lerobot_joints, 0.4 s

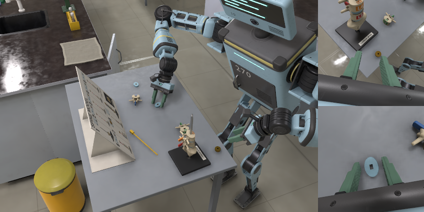R joints 125 70 -123 130 -129 50 56, 459 -284 16, 47 16 -87, 33 -94 0, 43. L joints 122 72 -92 125 -72 53 -22, 448 199 179, 23 -63 -74, -94 -34 -1, 38. Torso joints 419. Base. Camera 1137 655 1057, -44 -60 -67, -80 61 -2
{"right_j1.pos": 125.1, "right_j2.pos": 69.8, "right_j3.pos": -122.9, "right_j4.pos": 130.0, "right_j5.pos": -129.3, "right_j6.pos": 49.9, "right_j7.pos": 55.8, "right_grip.pos": 39, "left_j1.pos": 122.1, "left_j2.pos": 71.6, "left_j3.pos": -91.7, "left_j4.pos": 124.8, "left_j5.pos": -71.6, "left_j6.pos": 52.5, "left_j7.pos": -21.5, "left_grip.pos": 34, "t1.pos": 419.2, "forward.pos": 0.0, "left.pos": 0.0, "turn_left.pos": 0.0}

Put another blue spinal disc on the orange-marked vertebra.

{"right_j1.pos": 125.1, "right_j2.pos": 69.8, "right_j3.pos": -122.9, "right_j4.pos": 130.0, "right_j5.pos": -129.3, "right_j6.pos": 49.9, "right_j7.pos": 55.8, "right_grip.pos": 0, "left_j1.pos": 122.1, "left_j2.pos": 71.6, "left_j3.pos": -91.7, "left_j4.pos": 124.8, "left_j5.pos": -71.6, "left_j6.pos": 52.5, "left_j7.pos": -21.6, "left_grip.pos": 34, "t1.pos": 419.2, "forward.pos": 0.0, "left.pos": 0.0, "turn_left.pos": 0.0}
